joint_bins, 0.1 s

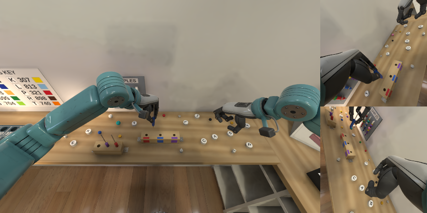R joints 40 66 -34 127 66 -68 15, 426 -250 152, 0 0 -100, 82 57 0, 13, tips 17 27 106, 18 67 108, 7 43 74. L joints 61 27 -56 118 47 -86 44, 449 28 169, -7 -12 -99, -86 50 0, 0, tips 15 -37 124, 16 -58 125, 7 -45 62. Torso joints 350. Base. Head 0 45. Camera 135 0 548, 71 0 -71, 0 -100 0

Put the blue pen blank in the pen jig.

128 128 128 128 128 128 128 35 128 128 128 128 128 128 128 128 128 123 125 123 122 120 135 127 0 128 128 128 128 128 128 128 128 128 128 128 128 128 128 128
